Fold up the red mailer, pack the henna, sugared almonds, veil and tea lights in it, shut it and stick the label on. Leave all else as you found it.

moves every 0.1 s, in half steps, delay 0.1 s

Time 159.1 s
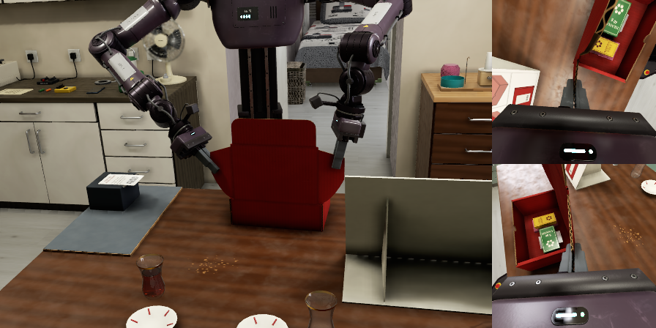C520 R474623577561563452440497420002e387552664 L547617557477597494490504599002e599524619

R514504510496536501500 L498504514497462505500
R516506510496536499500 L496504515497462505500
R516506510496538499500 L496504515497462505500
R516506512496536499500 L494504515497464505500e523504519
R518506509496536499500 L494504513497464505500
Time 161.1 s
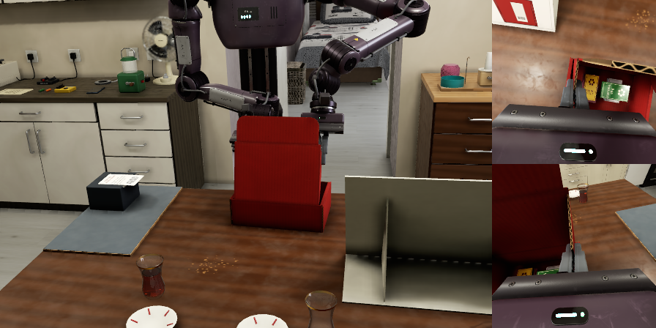C520 R488627585468536412406503535002e451588686 L541622572488585449402497518002e615538637

R504524515467494511500e527496528 L505528521467506507500
R504524512471494511500e529496518 L507526519468508505500
R503518508477494510500e526498510 L506520511476506504500
R503512504487496506500e517498505 L503514506486504502524
R500508502494498503500e509498505 L500508502494502499500
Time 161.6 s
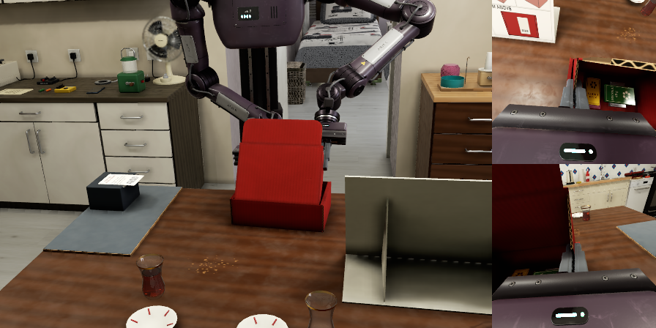C520 R489632588471512405405502530002e457587690 L543626576482569430403497523002e621540646

hold
R500502498
hold
L498502498500500500500
hold
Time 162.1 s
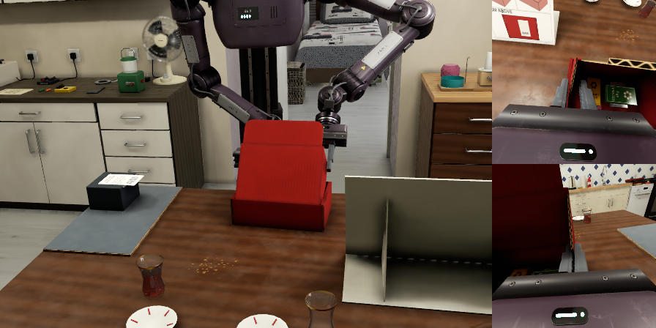C520 R489632588471511405404501529002e458587690 L543627577481568429403498524026e621540646

hold
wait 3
L497500496
L495500497
hold
hold
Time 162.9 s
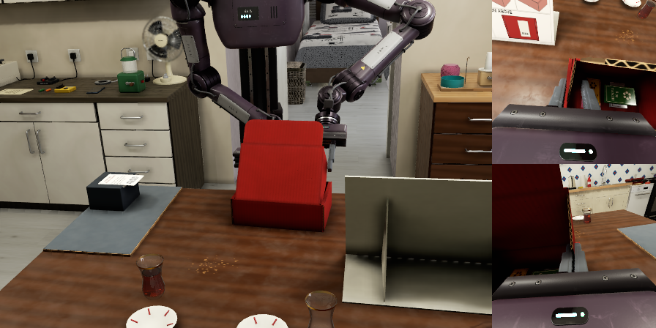C520 R489632588471511405404502529002e458587690 L542627577481568429403498524026e621540646

hold
L501492506
L507480517
L513464532
L517452546500500500520
L517444554
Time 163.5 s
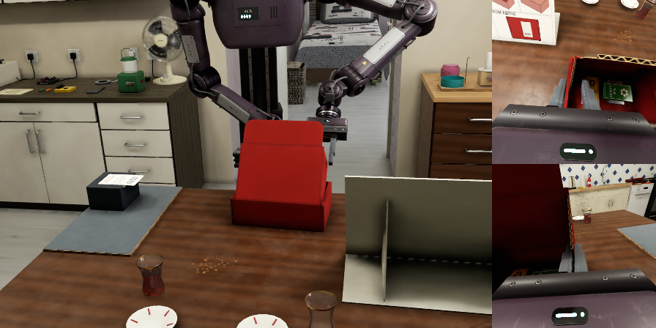C520 R489632588471511405404502529002e458587690 L545620582481568429403498524026e626536652

L517440558
L513440555500504498500
L506446548501508496500
L494462525501516492500
L482476503500524490500
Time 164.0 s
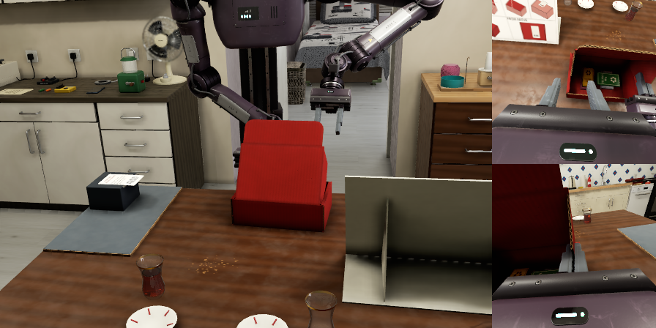C520 R489632588471511405404501529002e458587690 L548604598480569430404500528046e634526666

L476486490502528488500
L473488484502530486500e499486480
L472488486502532486500
L473488486502532486500
L473488486501532484500
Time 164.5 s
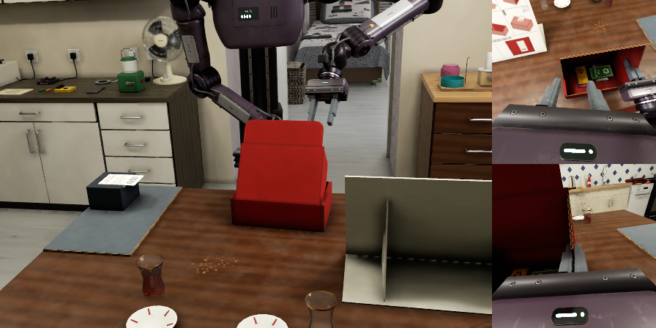C520 R489632588471511405404501529002e458587690 L541599595469573439418512557046e633523661

L472488486501532484500
L472488486502532486500
L473488486502532486500
L473488486501532484500
L475488486501532484500
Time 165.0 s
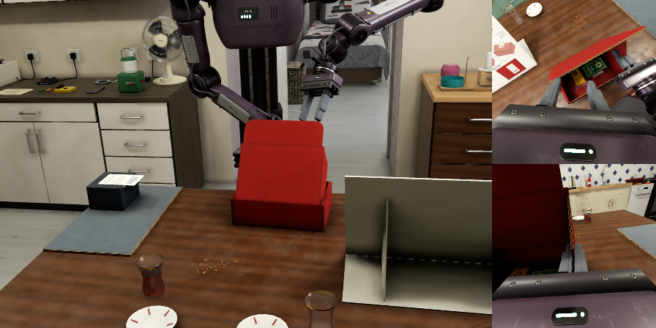C520 R489632588471511405404501529002e458587690 L535596592463578449440522577046e629522650

L473488486502532486500e479480459
L473488486502532486500e475480457
L474488488501532484500
L476490488502532486500
L475488486502532486500
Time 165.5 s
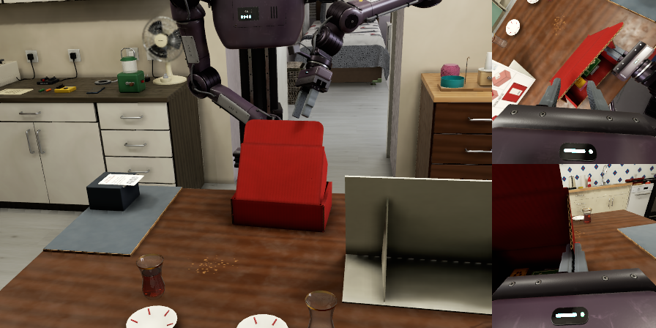C520 R489632588471511405404501529002e458587690 L528592589461584462470528591046e622517639

L475488486502532486500
L473488486501532484500
L475488486501532484500
L476488488502532486500
L478490487502532486500
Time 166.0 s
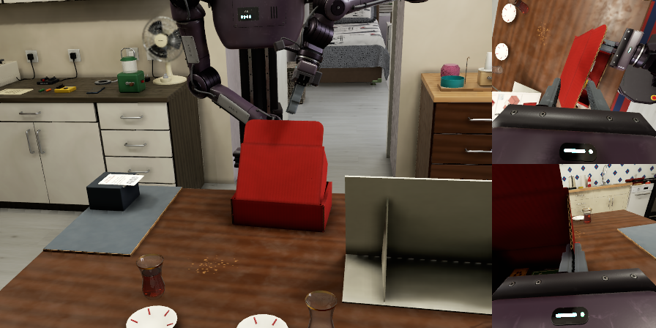C520 R489632588471511405404501529002e458587690 L521588586465591476508528596046e613513628

L479496485502528488500
L483506482500520490500e468484475
L486526478501512494500
L490542477
L500548498
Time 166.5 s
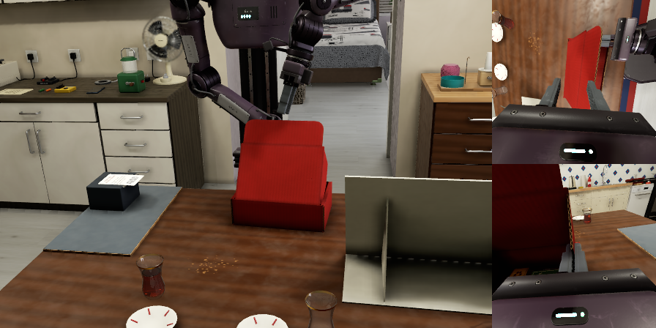C520 R489632588471511405404501529002e458587690 L517591582469593483526525593046e604512621

L505546519502500500500
L506550527506500499500
L508560527508500497500
L504568514508500497500
L500572498506500497500e487524492
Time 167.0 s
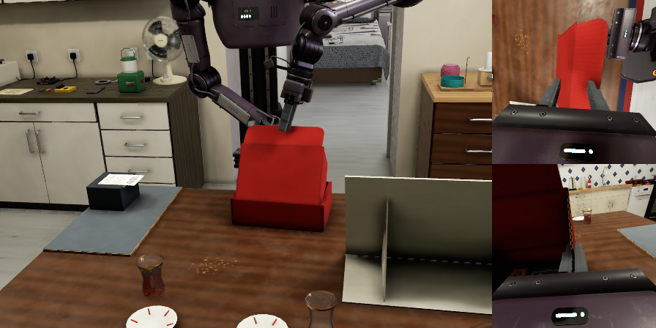C520 R489632589471510405404501529002e458587690 L518604587470594488526521594046e604518621

L495566481506498499500
L493556471506498499500
R500500500500500498500 L491542471506500497500
R502498500500500498520 L492528477506500497500
L496514485
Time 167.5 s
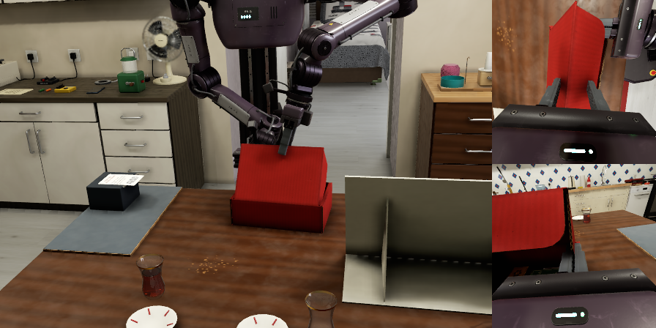C520 R489633588471511405404501530002e458587690 L517617582472596493527514595046e597523618

R502500500
hold
hold
R498504498
hold
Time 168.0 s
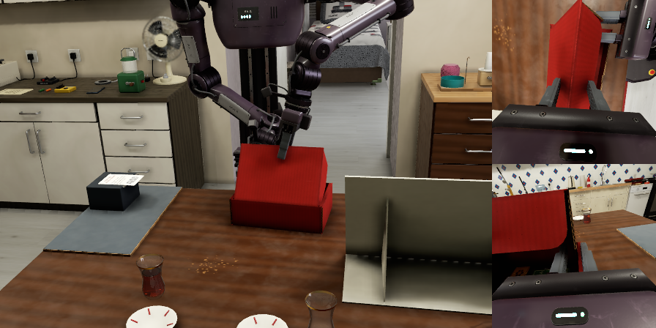C520 R489632589471511405404501529022e458587690 L517617582472596494527514595046e596523617

hold
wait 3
R497504496
R495504497
hold
hold
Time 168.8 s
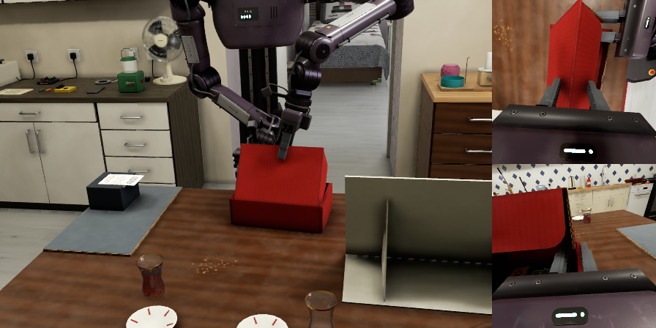C520 R488632588471511405404502529022e458587690 L517617582472596494527514595046e596523617

hold
R503502508
R509500519500502500500e515494518
R518496536500504500500
R522494551500506500500 L500506498
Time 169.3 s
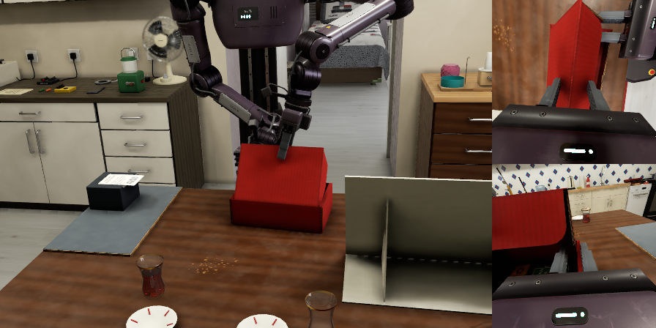C520 R491632593470511405405502531022e460586693 L517617582472596494527514595046e596523617

R517494554e510494523 L500510500496502501500
R504492550500504500500e493498519 L500516502490504504500
R476488538e475496536 L503528506483504505500
R451482526e460490555 L506536509477506508500
R438480520e455484560 L506542513475504508500
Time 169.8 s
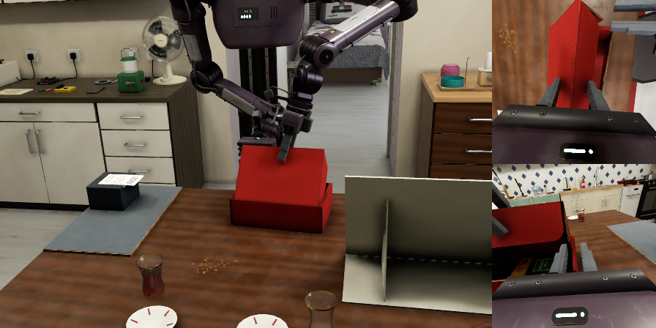C520 R488628606467511406406502534022e457584703 L517622584467593484530526592047e602526621

R440482518e458480557 L506544513473500508500
R455486511e472484543 L504544514473500508500
R472492504e484488527 L504544512475500508519
R486498500 L503540508479498507500
L505534505486498504500
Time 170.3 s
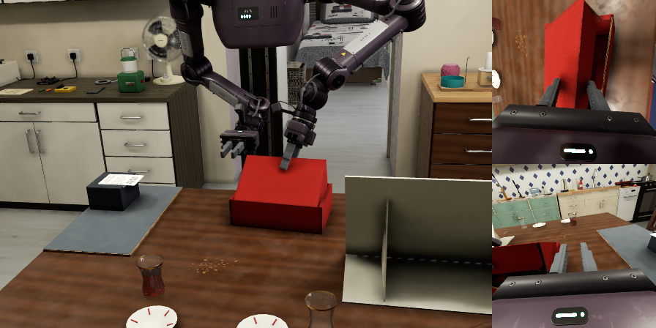C520 R477624609467511406406502533022e450580713 L518632588460584462527550582047e609534629

L506528509500500500500
L506520511512500496519
L504520515521500493500
L505524519525500492500
L505530517521500493500
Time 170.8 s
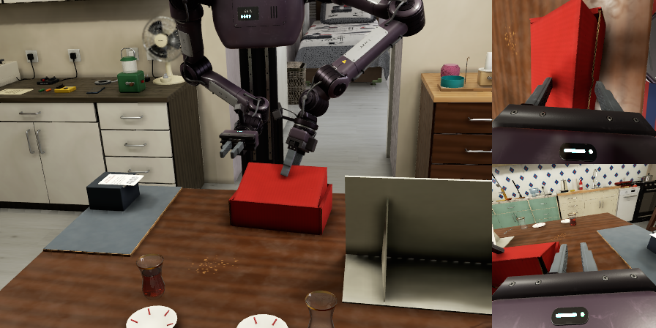C520 R477624609467511406406502534022e450580713 L520637591463588471528540587075e607535628

L504530512517500495500
L501528506512500496500
L500526502506500497500
L500522500e489504494
L500516500504500499500
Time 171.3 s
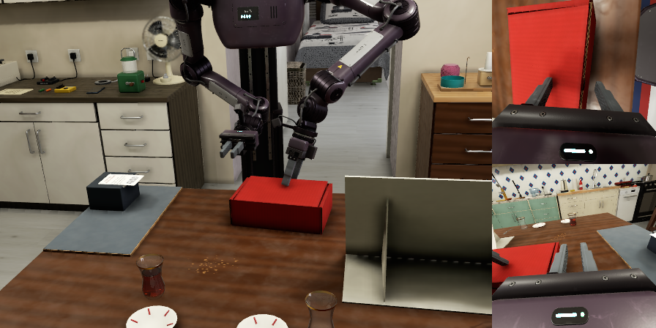C520 R477624609467511406406502534022e450580713 L521644593466592478529532590075e603537626

L500498500
L500478500
L499450496
L499436496
L497446496
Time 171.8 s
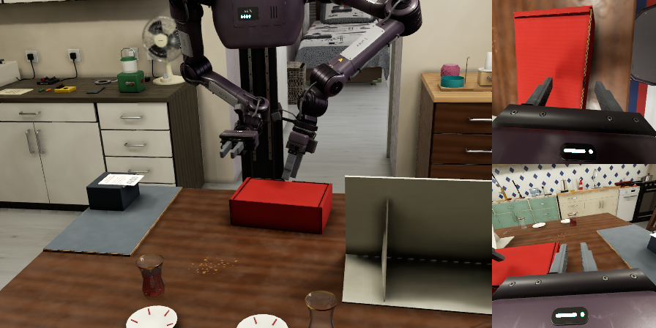C520 R477624609467511406406502534022e450580713 L521633593466592480529531590074e606533626

L500466498
L497484496
hold
hold
hold
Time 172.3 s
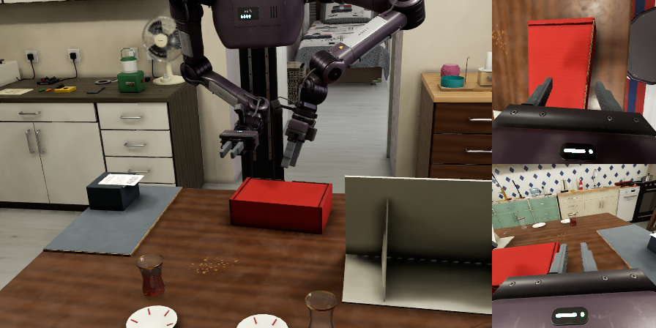C520 R477624609467511406406502534022e450581713 L520630593466592480529531590074e607531626

B500501500
B502508500
B505521500
B508535499
B510544499
B511547500
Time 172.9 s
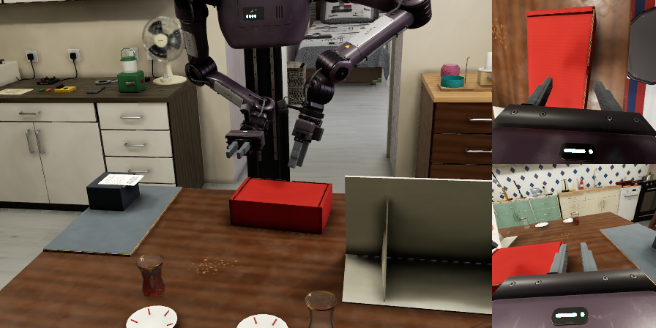C520 R487625607467511406406502534022e463581710 L531630591466592480530531590074e621531623

B510544500
B507534500
B504520500
B502506500
hold
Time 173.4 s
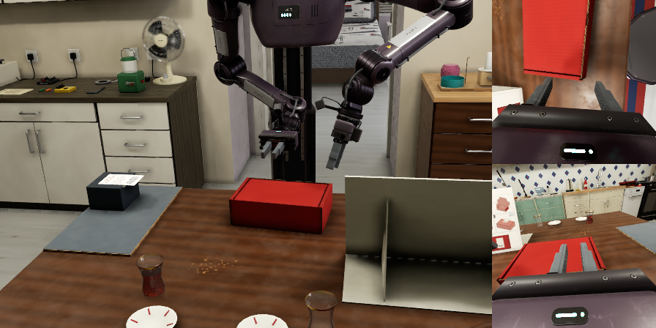C520 R508624604466511406406501534022e479580707 L551630588466592480529531590074e637531620

hold
hold
hold
hold
hold
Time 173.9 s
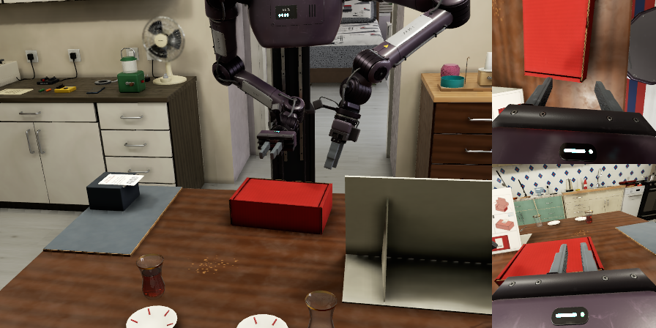C520 R507624604467511406406502534022e479581707 L550630588466592480530531590074e636531620

hold
hold
B500504494
B501512480
B502522463
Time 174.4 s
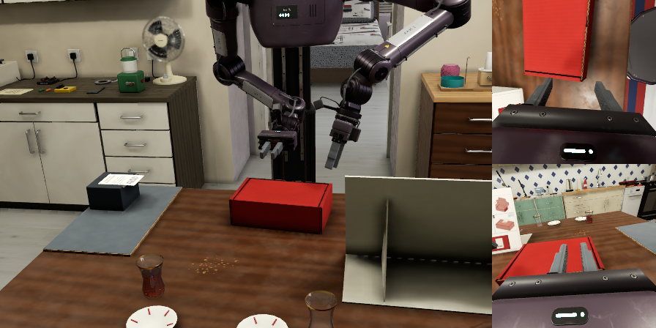C520 R506624604465511407406502535022e482581708 L549630587466592480531531590074e637531618

B503530449
B504536440
B504539436
B504538438
B503532445
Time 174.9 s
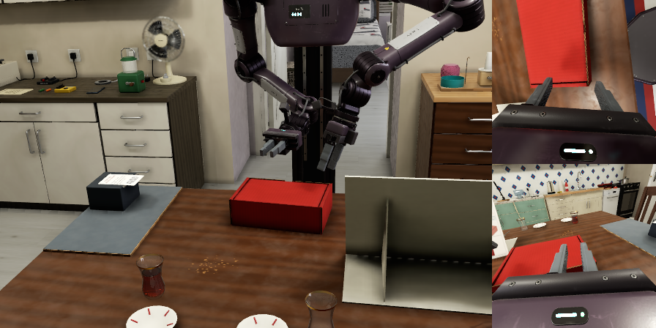C520 R507624610444511418417502556022e506581717 L545630584462592489551531580074e637531594

B503525456
B502516472
B501506489
hold
hold
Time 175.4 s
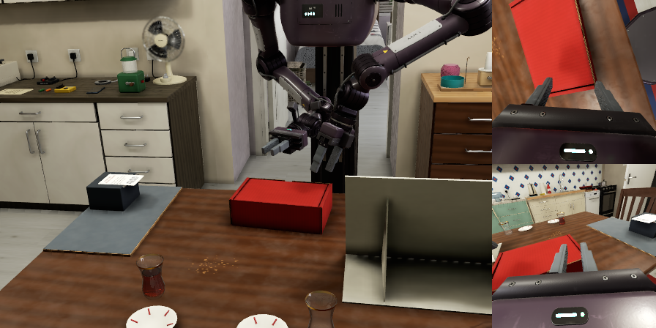C520 R507624612437511423423502564022e515580719 L542630583461592493558531575074e634531584

hold
hold
hold
hold
hold
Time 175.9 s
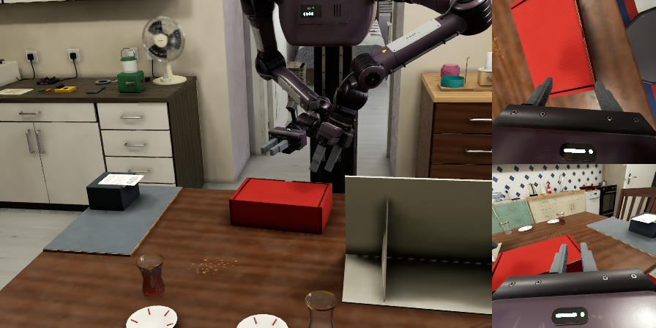C520 R507624613437511423423502563022e515581719 L542630583461592492558531575074e635531585

hold
R489504498504502501500
R477504496511502502500
R460506492521506503500
R444508493529508504500
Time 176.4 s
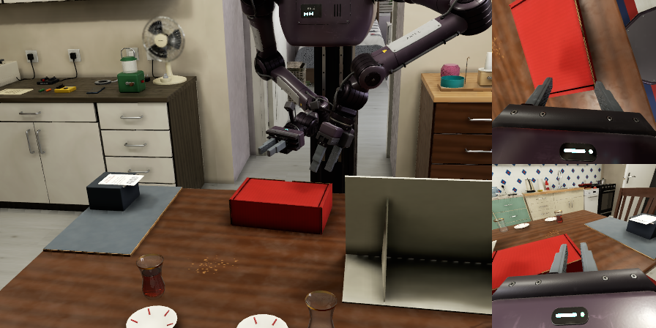C520 R502625612435516426424495565022e514581719 L542630583461592492558531575074e635531585

R436510492531510505500
R434510490533510507500
R432508491535510507500
R432508493535510505500
R432510493535510505500
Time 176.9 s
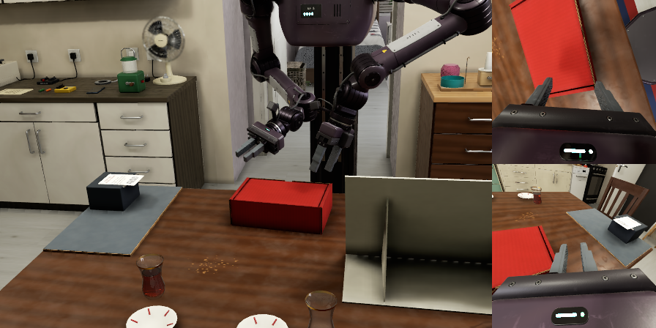C520 R484627610427534441431469566022e510582716 L542630583461592492558531575074e635531585

R432508491535510507500e506510473
R432508493533510507500e520508471
R434508494533510505500e519510465
R434506492535510505500e523510456
R432506493535510507500e526508447
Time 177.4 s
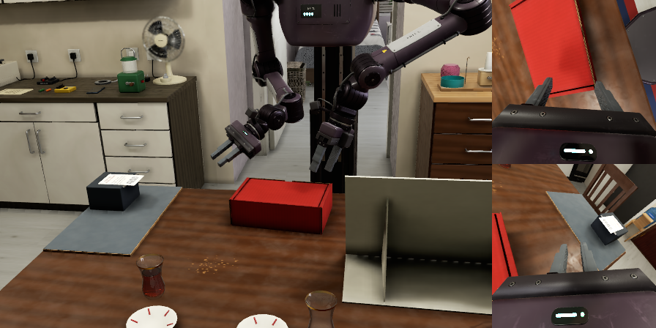C520 R465629608420547462440445558022e514585706 L542630583461592492558531575074e635531585

R434506494535510507500e527506441
R434506494535510507500e516508437
R434506494533510507500
R432508493533510507500e491504429
R432510493535512505500e488500423
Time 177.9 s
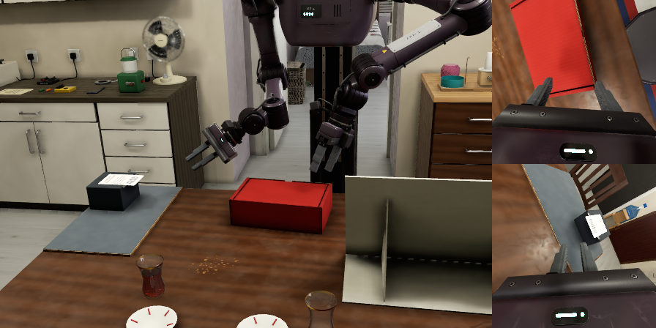C520 R446630607415550486449424541022e516587688 L542630583461592492558531575074e635531585

R434512494535512505500
R434512492533510507500
R434512492533510507500e475486421
R436510494533510505500e479480418
R444510493531508503500e476476423
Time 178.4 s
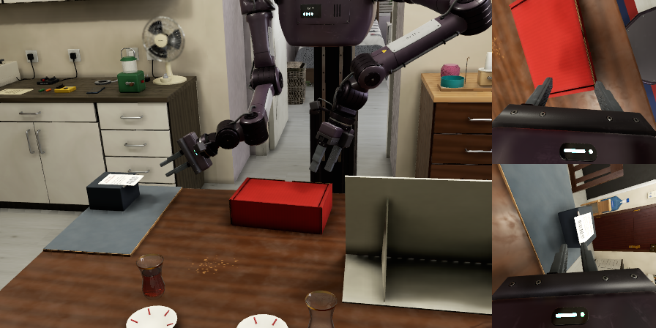C520 R428633606412546511457412518022e509584665 L542630583461592492558531575074e635531585

R458510492523506502500e477478443
R475506496512504502500
R488504498506502501500
hold
hold
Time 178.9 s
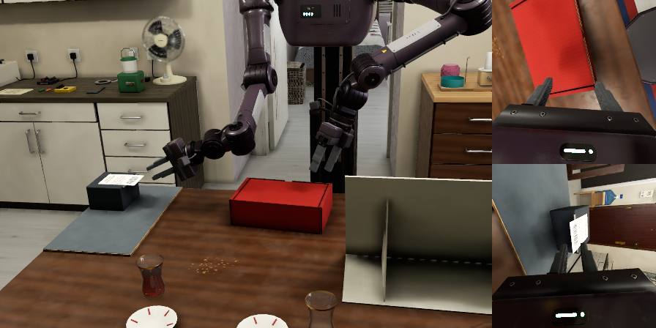C520 R422634605412543519458410509022e505580655 L542630583461592492558531575074e635531585

R500502498
R498504498
R488508502
R476512504
R462520506
R455526509
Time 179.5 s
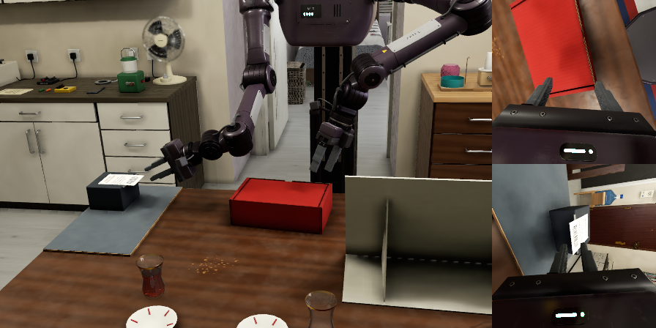C520 R418635606412543519458409509022e502580655 L542630583461592492558531575074e635531585

R457524509
R466518505
R476508504
R484500503500498500495
R492494499
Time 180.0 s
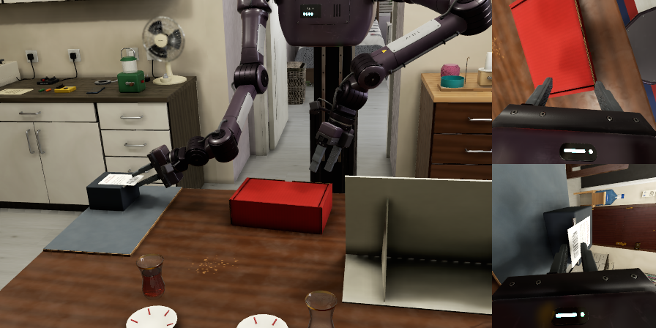C520 R409639608412543519458409509022e497580655 L542630583461592492558531575074e635531585

R498490498
hold
R500500498500500500497
hold
R500502498500500500495
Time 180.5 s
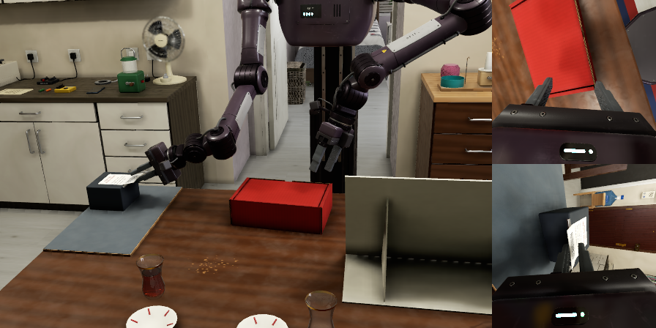C520 R408638608411543519458410509014e497580656 L542630583461592492558531575074e635531585

hold
R500502498500500500497
hold
hold
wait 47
R500490498 L496500490502496500495
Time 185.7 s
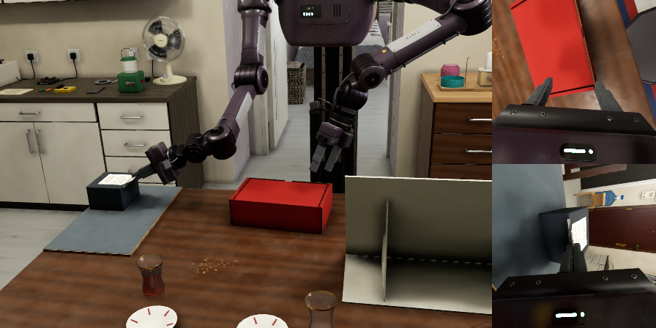C520 R408637608411543518458410509001e498580656 L542630583461592492558531575074e635531585

R500476498 L493500483504492499500
R500460498 L487498470508486499500
R502448498500496500500e515510520 L479494457512480498500
R505440495500490500500e527514530 L473492448514476496495
R515442496502486502500e536516537 L473492444514474496500
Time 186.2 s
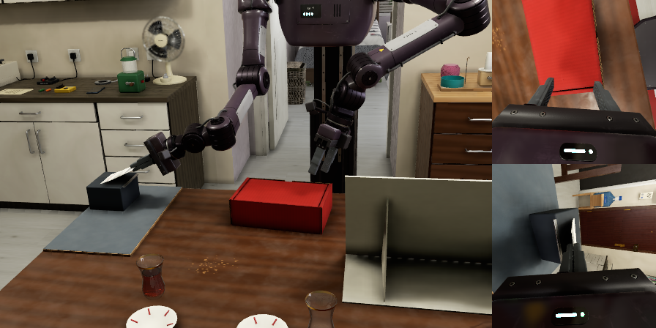C520 R409627608411543516458410508000e501583661 L538628575463593494548524584064e629531583

R539464492502478502500e542518550 L475492447512476498495
R565486486500472500500 L480492452510478498500
R580498481500468500500 L486496464508484499495
R588504478500466502500 L490500477506490499500
R590506478500464502500 L494502489502496500495
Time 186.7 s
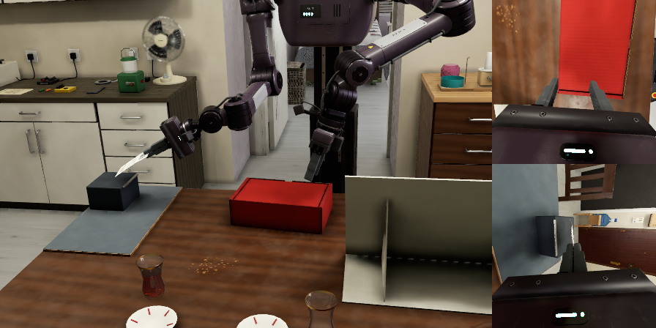C520 R424620605410543494457410497000e513587679 L533626563466594497531515594054e621531582

R590508480500464500500 L497502496
R590508480500464500500 L500502498500500500495
R590506478500464500500
R590506478500464500500 L500502498500500500495
R590508478500464500500
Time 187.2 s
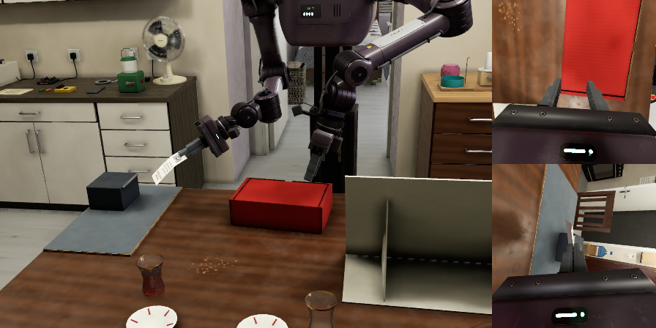C520 R452621599418543461462410481001e519586698 L532626563466594497530514594039e621531582

R588508478500464500500 L500502498500500500495
R590506478500464500500
R590506480500464500500e499488547 L500502498500500500495
R590506480500464500500e499488543
R590506478500464500500 L498504498500500500495
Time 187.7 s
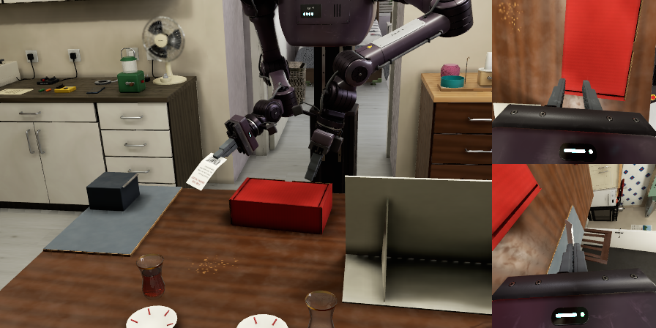C520 R475622594434543438469410470000e519583711 L532626563466594497530514594029e621531582

R590506478500464500500
R588508478500464500500 L498502498500500498495
R588508480500464500500
R586506480500466498500 L500502498500500500495
R578504482500468498500
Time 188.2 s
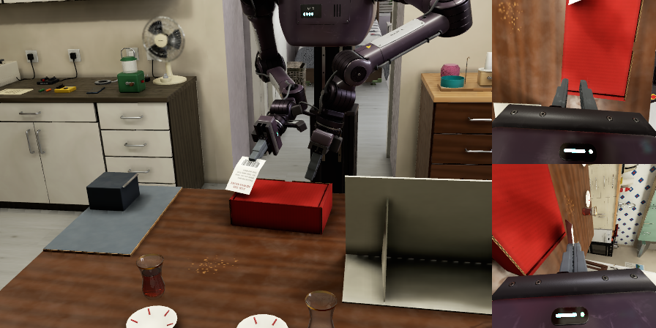C520 R501623588459542419481409462000e514582716 L532626563467594496530514594014e621531581

R557504487500476500500 L500502498502500500495
R533504493500486500500
R515504494 L498502498500500500497
R503502495500498500500
L500504498500500500497
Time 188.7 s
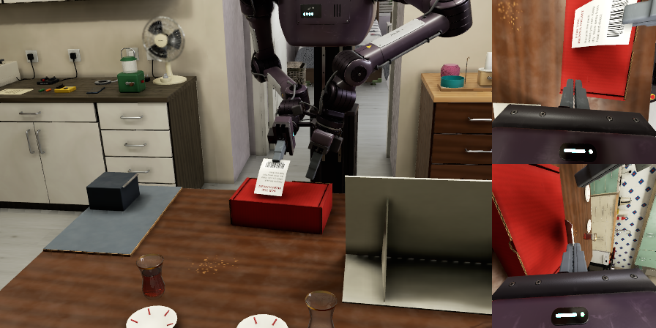C520 R512623586472542414487409460000e512582716 L532626563467594497530514594002e621531581

hold
hold
hold
R498514500 L488502502
R498526500 L473504506
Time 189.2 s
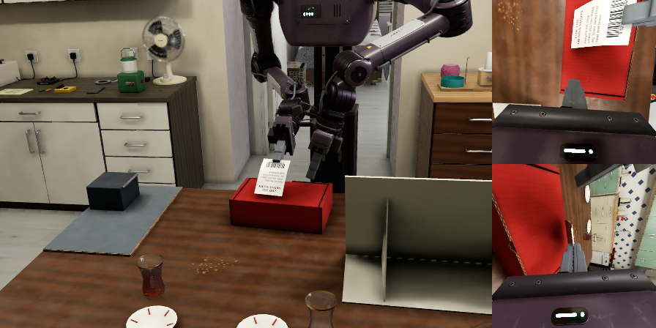C520 R512624586472542414487409460000e511582716 L531626563467594497530514594000e620531581

R501532504 L451510512
R501532506 L430512519
R501532508 L417512525e428512503
R502530510 L413514526e418508507
R504530510 L425522522
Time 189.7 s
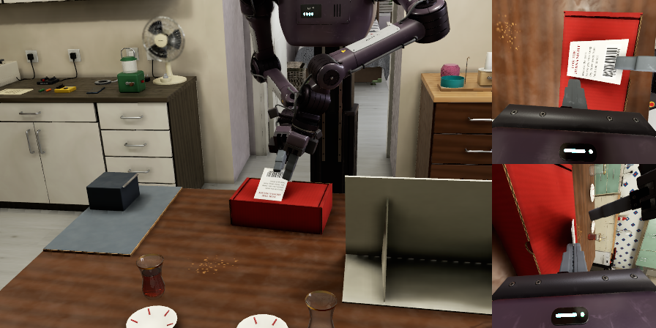C520 R513632588472542414487409460000e511582716 L513629569467594497530514594000e603534582

R503528508 L446532517
R503524504 L471542507
R500520500 L490548500
R500512500 L498540498
R500504498 L502530498
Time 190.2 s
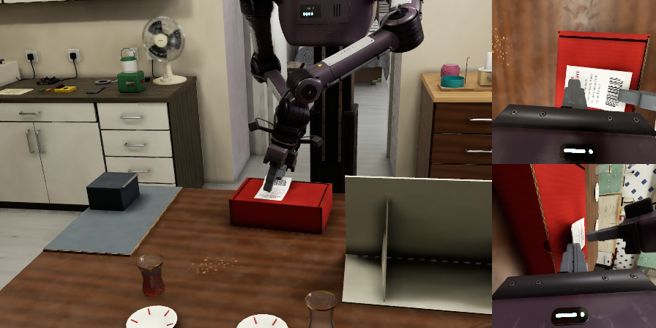C520 R513638589472542414487409460000e511582716 L505639571467594497530514594000e593541586

L500520498
R500502498500500500510 L500516500
hold
L500514498
hold
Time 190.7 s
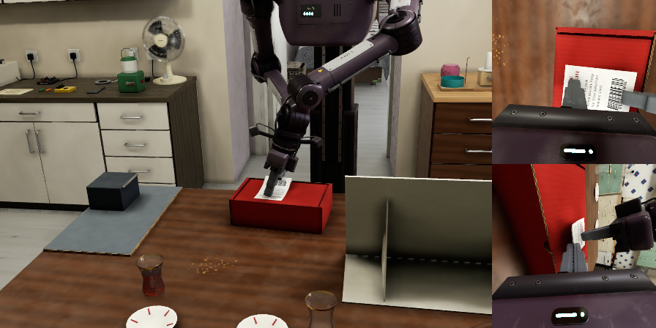C520 R513638589472542414487409460010e511582716 L505641571466594497530514594000e592542587

hold
hold
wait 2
R498502498
R501498504
R504494514
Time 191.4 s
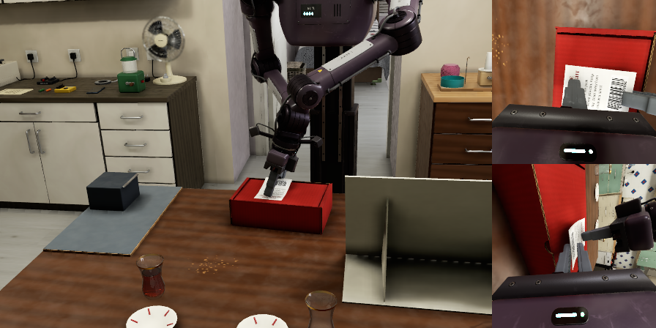C520 R513638590472542414487409460011e511582716 L505641571466594497530514594000e592542587

R507492519
R508490525
R507484529
R507478531
R512472535
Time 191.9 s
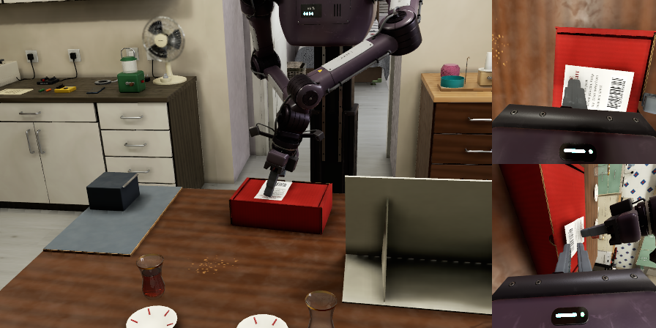C520 R515634597472542414487409460011e511579724 L505641571466594497530514594000e592542587

R514470538 L500512500500500500530
R509476531 L500502500
R505486517e504484526 L500490500
R501494508 L504478510504500499500
L507472521508500497500
